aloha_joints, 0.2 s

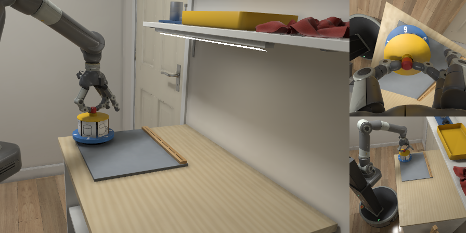R joints -9 17 -29 107 -9 69 -18, 536 -136 147, 0 0 -100, 90 -43 0, 23, tips 0 -26 158, 30 98 175, 0 20 160, -30 104 172. Torso joints 628. Base. Camera -643 -797 541, 93 24 -29, 26 -96 5
[-0.152, 0.297, -0.505, 1.859, -0.162, 1.206, -0.306, 0.15, 0.000, -0.026, 0.158, 0.030, 0.098, 0.175, 0.000, 0.020, 0.160, -0.030, 0.104, 0.172, 0.628, 0.000, 0.000, 0.000]

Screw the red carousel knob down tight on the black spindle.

[-0.223, 0.309, -0.590, 1.860, -0.130, 1.209, 0.093, 0.06, 0.000, -0.021, 0.156, 0.030, 0.094, 0.177, 0.000, 0.013, 0.156, -0.030, 0.099, 0.175, 0.628, 0.000, 0.000, 0.000]
